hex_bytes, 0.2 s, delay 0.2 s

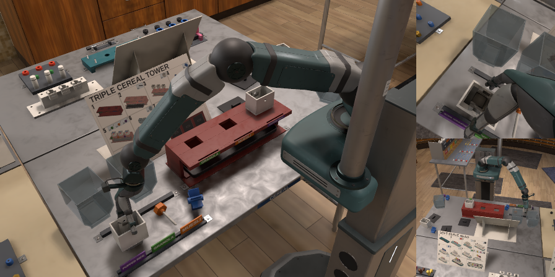R -266 931 691, 9 82 -57, -49 54 69, 96, tips 15 -11 124, 21 102 125, 4 104 125. Base. Camera 1811, -3 66 75, 100 4 0

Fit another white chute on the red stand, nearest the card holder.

7FE809804800800800000800800800800800800800800800800800800
